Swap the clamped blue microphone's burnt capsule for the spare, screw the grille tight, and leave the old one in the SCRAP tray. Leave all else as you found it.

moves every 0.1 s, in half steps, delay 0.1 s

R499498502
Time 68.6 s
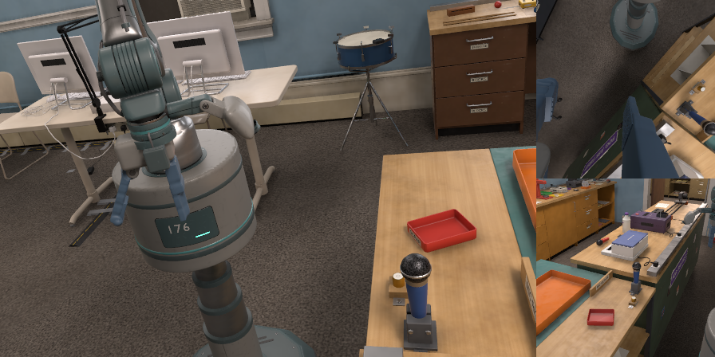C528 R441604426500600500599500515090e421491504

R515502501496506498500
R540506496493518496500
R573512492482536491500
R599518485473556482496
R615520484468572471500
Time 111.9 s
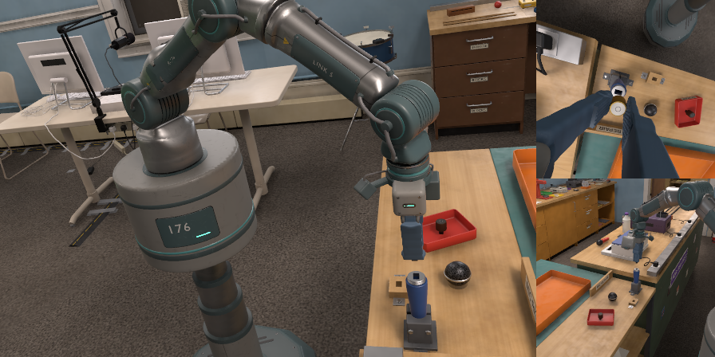C528 R537637423501600507524493597022e474532479

R496542503
R497532501
R496522503
R496516503
R498512504
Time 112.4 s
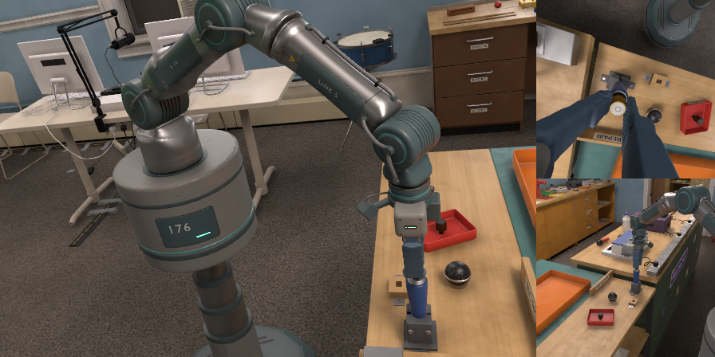C528 R536646423501600507524493597022e476537477

R496516503
R497516501
R497510501
R496504503
hold
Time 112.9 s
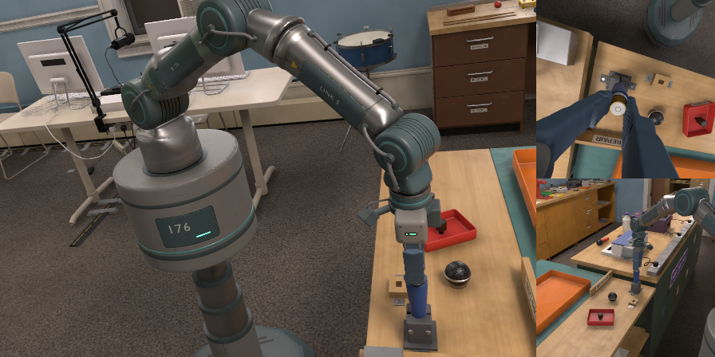C528 R537649423502600507524493597022e476539476

hold
R496502503
R496498503501500498514
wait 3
R496494503
R499482506
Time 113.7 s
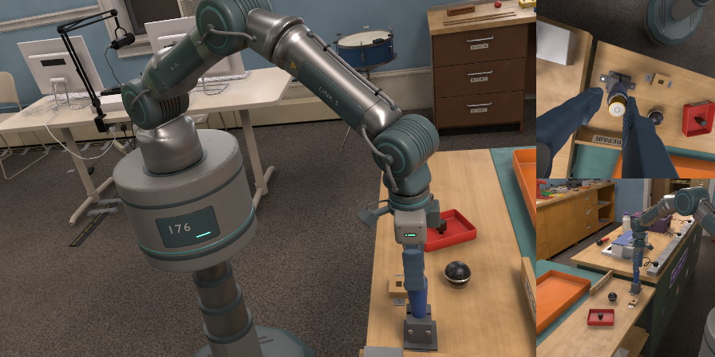C528 R537649423502600507524492597036e476538476

R502466510
R508446520
R517436533500496500509
R536454563498478499500
R553486587496458500524
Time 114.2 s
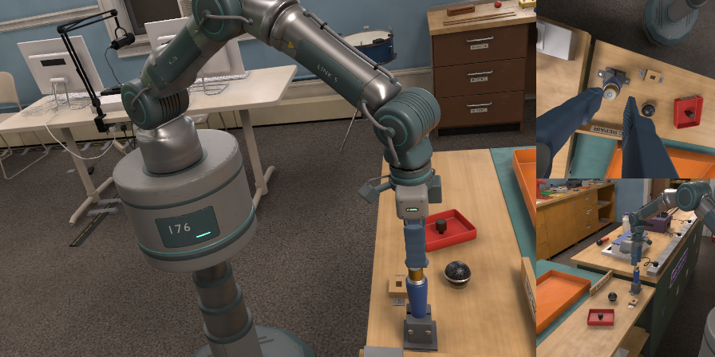C528 R539639427502600507521492597041e475533480

R560524599494438499500
R558546594493426496514
R547566584495422497500
R541578574494424499503
R532594561496434500500
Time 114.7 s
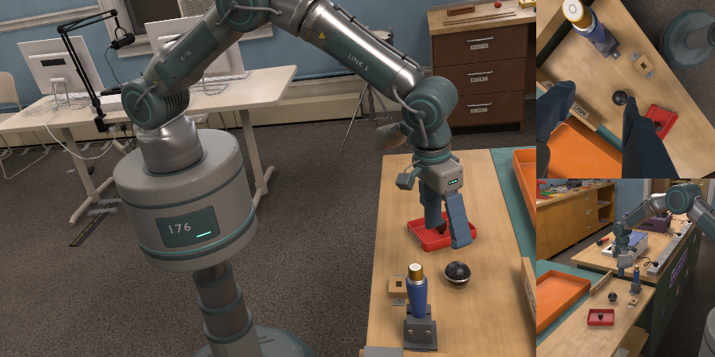C528 R554649450501600502463498593075e485533492

R524598546496448500500
R513586524498470499500
R503566513
R498534504
hold
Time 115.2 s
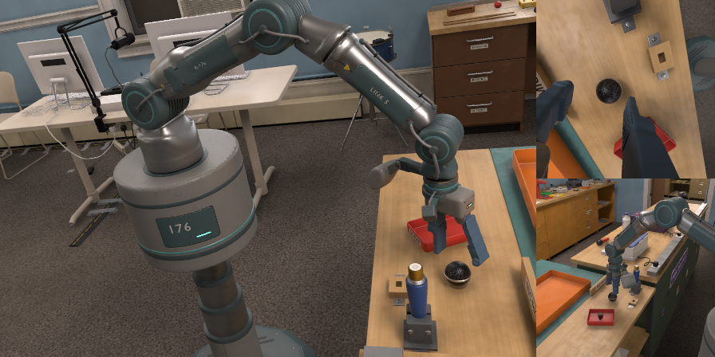C528 R559671458500600500436499576075e494546494

hold
hold
R498516499
R498536499500500500489
R501550498
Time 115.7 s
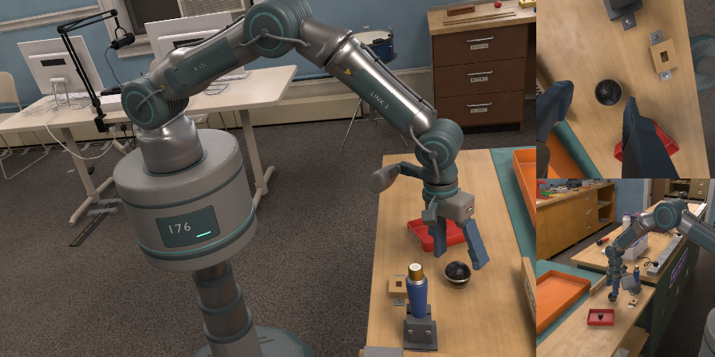C528 R559674458500600500436500577075e495548494

R502548496498500499483
R502542496
R501534498498500499497
R501518498
R501504498
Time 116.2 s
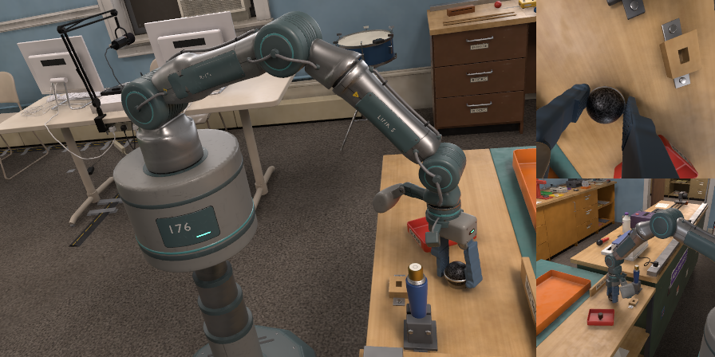C528 R560685457500600500436500577055e497557492

hold
hold
R497498501500500500460
R497498501500500500460
R497498501500500500490
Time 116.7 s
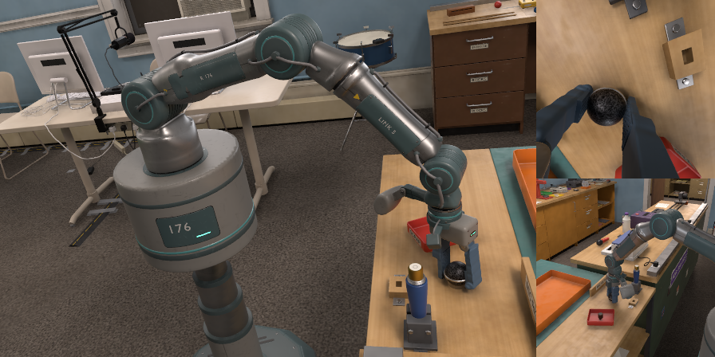C528 R560685456500600500436500577051e498558492

R496498503500500500490
R496498503500500500490
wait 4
R499474502
R497446501502498501500
R498410499501486498500
R493392496500470500500
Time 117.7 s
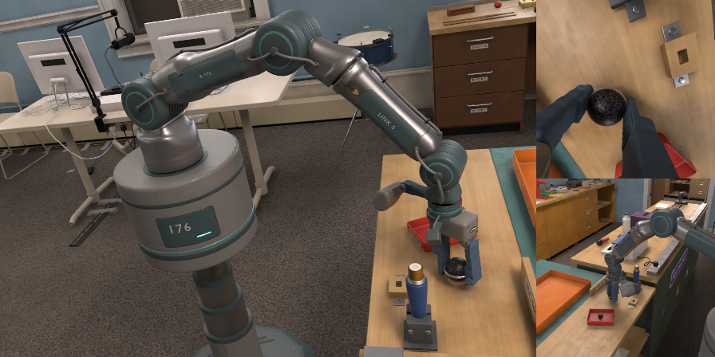C528 R560681456500600500435500576050e497555492

R486382484500452500500
R475388470500438500500
R462398452500426500500
R453408438499420502500
R447414431499416502500
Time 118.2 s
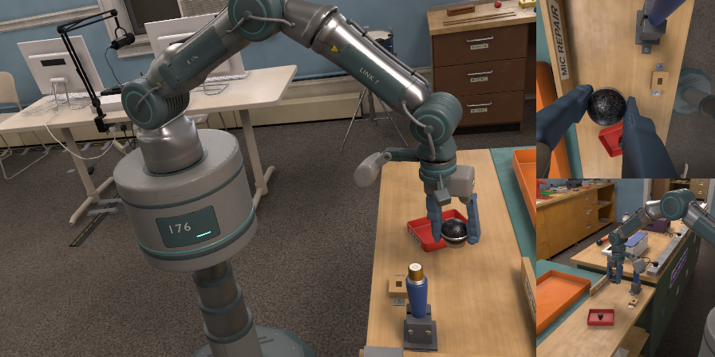C528 R556654450501600500409501541050e488537492

R444420429500416500500
R440430423498420499500
R435446416498428499500
R430470411497442501500
R432490412497458501500
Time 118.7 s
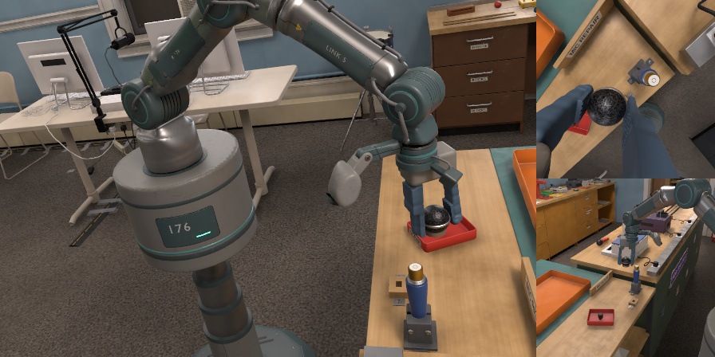C528 R541636431500600501404501471050e476528485

R449516437498476499500
R470530465
R487526489
R494508499499500502500
hold
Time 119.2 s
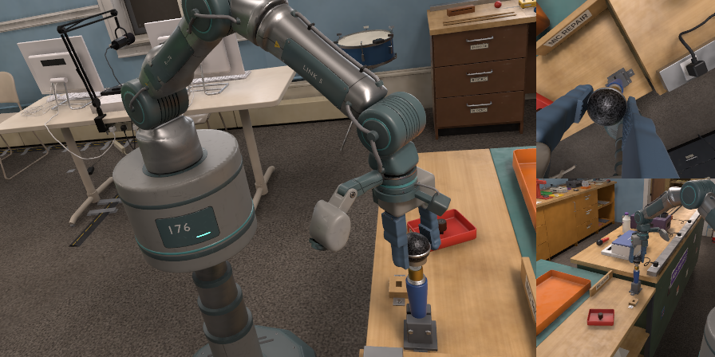C528 R531640417500600501412501452050e472531478

hold
hold
hold
R498498504
hold
R498496504
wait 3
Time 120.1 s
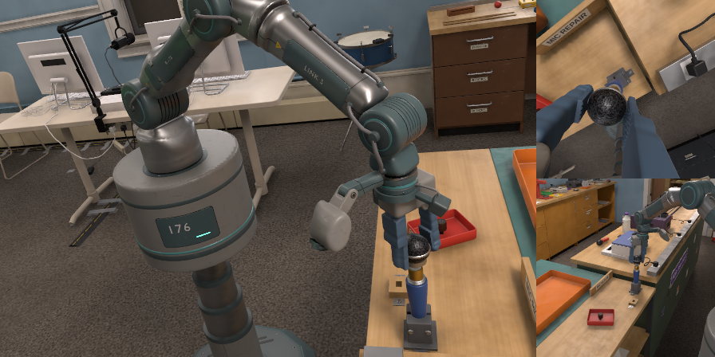C528 R531639417500600500412500452050e472531478

R499514502
R498532504
R496542503
R496536503
R497526501
R497518501
